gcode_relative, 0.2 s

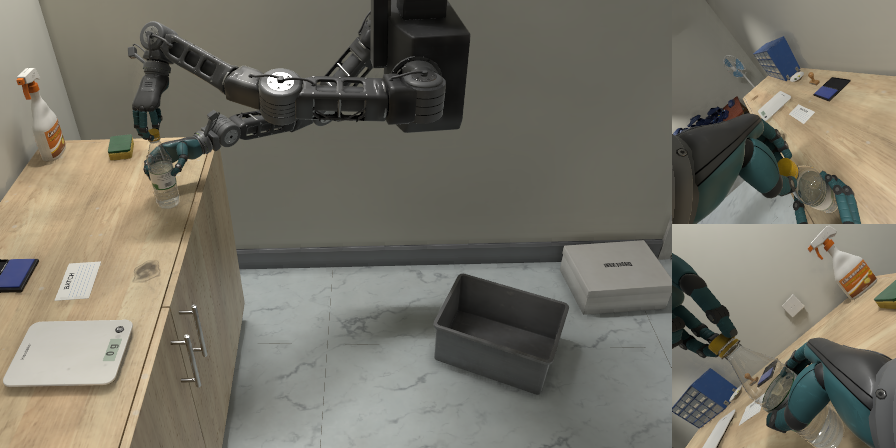R 692 142 902, 28 94 -17, 96 -29 0, 54, tips 15 11 125, 20 80 125, 4 80 125, -13 81 121. L 694 141 1018, 0 1 -100, -30 -95 -1, 26, tips 15 -27 125, 24 -66 126, 7 -69 126, -10 -40 66. Base. Camera 340 1612 1804, -5 -79 -61, -100 9 -3

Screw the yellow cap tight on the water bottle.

T1 G91 G1 X0.0 Y0.0 Z0.0 A0.0 B0.0 C0.0 S38.7
T2 G91 G1 X0.0 Y0.0 Z0.0 A0.0 B0.0 C0.0 S10.8
T2 M100 (thumb) 1.1 -3.0 -3.3
T2 M100 (index) -0.8 -4.4 -1.4
T2 M100 (middle) -1.1 -3.8 -1.9
T2 M100 (ring) -0.5 0.1 -1.9
